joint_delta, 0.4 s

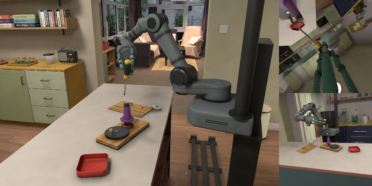R joints -23 37 26 98 -14 151 -30, 416 217 300, -50 82 -28, -83 -54 -12, 39. Torso joints 704. Base. Camera -56 1077 520, 42 -85 -33, -90 -43 -2

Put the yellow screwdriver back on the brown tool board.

R510466486414446445500491 B500500500
